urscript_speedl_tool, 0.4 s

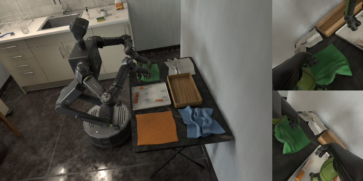R -74 929 1170, 1 100 0, 94 0 34, 56, tips 15 11 125, 24 82 125, 6 82 125, -10 40 66, -21 39 59. L -70 976 1356, 1 100 -2, -100 1 1, 68, tips 15 -5 124, 21 -88 125, 4 -89 125, -12 -89 122, -28 -90 109. Base. Camera 1029, -10 66 74, 99 15 0

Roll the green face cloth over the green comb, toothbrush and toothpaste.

speedl(in_tool([-0.002, 0.000, 0.002, 0.00, 0.00, 0.00]), a=5) # right
rq_move(107) # right
set_thumb([0.000, 0.000, 0.000]) # right
set_index([0.000, 0.000, 0.000]) # right
set_middle([0.000, 0.000, 0.000]) # right
set_ring([0.000, 0.000, 0.000]) # right
set_little([0.000, 0.000, 0.000]) # right
speedl(in_tool([0.006, 0.001, 0.031, 0.01, -0.05, -0.04]), a=5) # left
rq_move(73) # left
set_thumb([0.000, 0.000, 0.000]) # left
set_index([0.000, 0.000, 0.000]) # left
set_middle([0.000, 0.000, 0.000]) # left
set_ring([0.000, 0.000, 0.000]) # left
set_little([0.000, 0.000, 0.000]) # left
set_base([0.000, 0.000, 0.000])
